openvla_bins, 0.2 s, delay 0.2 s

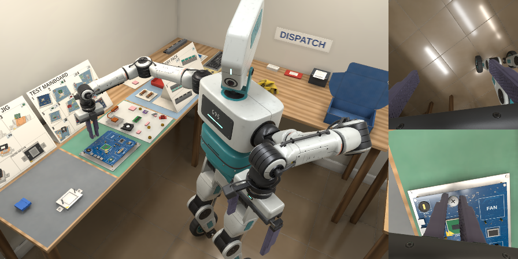R -512 27 1603, -5 77 64, 74 -40 54, 19. L 142 265 835, -5 77 64, -54 -56 63, 128. Base. Camera 1146, 5 -77 -64

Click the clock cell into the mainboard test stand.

123 147 122 128 128 128 31 128 128 128 128 128 128 255 128 128 128
